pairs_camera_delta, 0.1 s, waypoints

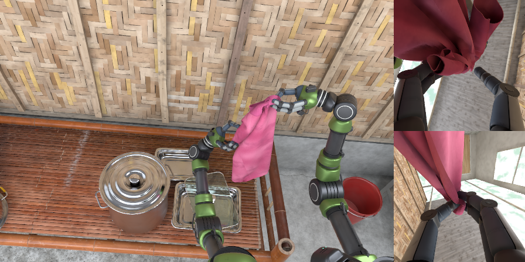R 259 -96 1149, -96 17 -21, 27 78 -56, 0, tips 0 -4 145, 12 3 146, -12 4 148. L 154 17 1396, 57 -7 -82, 24 -94 25, 56, tips 0 37 146, 12 -36 146, -12 -36 146. Camera 1783, 7 -59 -80

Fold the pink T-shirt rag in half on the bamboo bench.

R: position x=+0 y=+0 z=+0 grip=+1 thumb thumb_x=+0 thumb_y=+29 thumb_z=-19 index index_x=+0 index_y=-21 index_z=-12 middle middle_x=+0 middle_y=-26 middle_z=-15 | L: position x=+0 y=+0 z=+0 rotation rx=+0.0 ry=+0.1 rz=+0.2 grip=+4 thumb thumb_x=+0 thumb_y=+2 thumb_z=+0 index index_x=+0 index_y=-2 index_z=+0 middle middle_x=+0 middle_y=-2 middle_z=+0
